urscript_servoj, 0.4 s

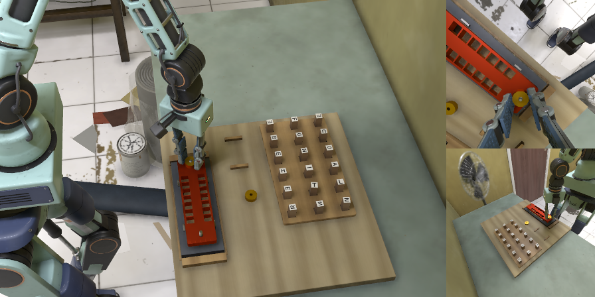R joints -37 31 -37 134 42 27 89, 370 21 79, 0 0 -100, -83 56 0, 27. Torso joints 409. Base. Camera 324 -823 1162, 9 62 -78, 99 -15 0
servoj([-0.6415, 0.5346, -0.6436, 2.3406, 0.7410, 0.4661, 1.5498])
rq_move(205)
set_torso([0.409])
set_base([0.000, 0.000, 0.0000])

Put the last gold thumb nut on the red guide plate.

servoj([-0.6467, 0.5326, -0.6493, 2.3414, 0.7394, 0.4689, 1.5591])
rq_move(178)
